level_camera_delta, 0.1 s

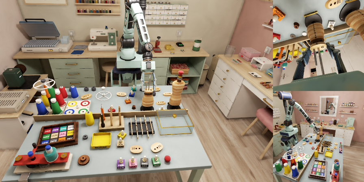R 101 635 960, 6 78 -62, 100 0 9, 65. Base. Camera 1683, 2 57 82, 100 -3 0

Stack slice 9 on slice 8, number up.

R500516500500500500493 B500500500
